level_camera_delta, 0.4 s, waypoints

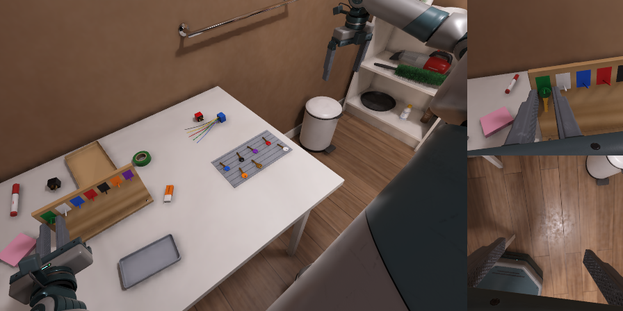R 382 491 844, 0 100 0, 93 0 37, 128. L -473 519 258, -58 23 78, 80 0 59, 23. Base. Camera 655, -5 74 67, 100 6 0

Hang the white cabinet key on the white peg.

R500500500500500500500 L547491481491518511506 B500500500
